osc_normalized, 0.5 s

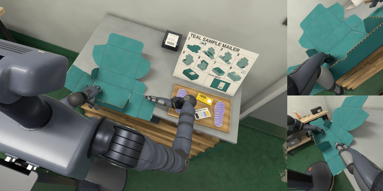R 383 -273 893, -63 40 -67, 66 72 -20, 30, tips 55 104 75, 27 144 97, 4 153 102, -17 145 98, -39 120 89. L 367 70 834, 5 0 -100, -99 10 -5, 96, tips 16 8 123, 21 -106 124, 4 -107 125, -13 -107 121, -28 -104 102. Base. Camera -39 -268 1856, 46 7 -88, 32 -94 10

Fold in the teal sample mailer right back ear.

[0.555, 0.005, -0.042, 0.114, 0.146, 0.015, 0.38, 0.000, 0.000, 0.000, 0.000, 0.000, 0.000, 0.000, 0.000, 0.000, 0.000, 0.000, 0.000, 0.000, 0.000, 0.000, 0.000, 0.000, 0.000, 0.000, 0.000, 0.000, -0.76, 0.000, 0.000, 0.000, 0.000, 0.000, 0.000, 0.000, 0.000, 0.000, 0.000, 0.000, 0.000, 0.000, 0.000, 0.000, 0.000, 0.000, 0.000]
